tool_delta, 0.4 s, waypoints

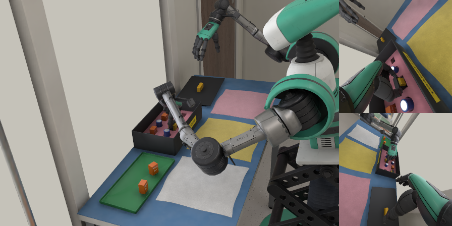R 129 627 1628, 0 100 0, -74 0 -68, 96, tips 15 -12 123, 21 106 124, 4 106 125, -13 107 122, -28 104 102. L -51 799 1340, -19 98 6, -39 -2 -92, 18, tips 15 -23 124, 15 -69 125, 7 -44 63, -10 -42 56, -22 -42 51. Base. Camera 849, -4 49 87, 100 8 0

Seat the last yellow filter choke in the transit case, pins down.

R500500500 L501500504500500500486t501485496i502516496m500500500r500500500l501501501 B500500500
